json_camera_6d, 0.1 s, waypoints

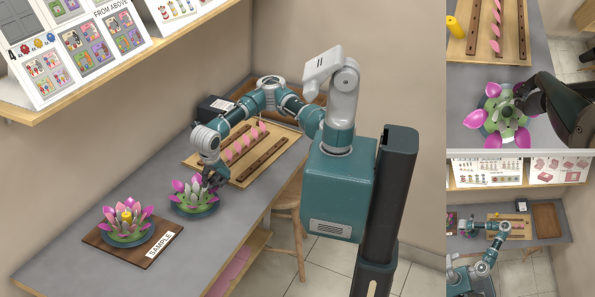R -51 118 1719, -41 76 51, 83 8 55, 0, tips 15 39 124, 24 50 125, 7 52 125, -10 43 56, -22 42 51. Base. Camera 1125, 0 -83 -56
{"arm": {"position": [-0.051, 0.118, 1.719], "rotation": [-0.373, -0.650, 0.662, 0.831, 0.083, 0.550], "gripper": 0.000, "thumb": [0.015, 0.039, 0.124], "index": [0.024, 0.050, 0.125], "middle": [0.007, 0.052, 0.125], "ring": [-0.010, 0.043, 0.056], "little": [-0.022, 0.042, 0.051]}, "base": [0.000, 0.000, 0.000]}

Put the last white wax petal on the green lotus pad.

{"arm": {"position": [-0.051, 0.121, 1.721], "rotation": [-0.374, -0.649, 0.662, 0.831, 0.083, 0.550], "gripper": 0.000, "thumb": [0.017, 0.057, 0.117], "index": [0.021, 0.041, 0.121], "middle": [0.005, 0.044, 0.121], "ring": [-0.010, 0.044, 0.055], "little": [-0.022, 0.042, 0.051]}, "base": [0.000, 0.000, 0.000]}
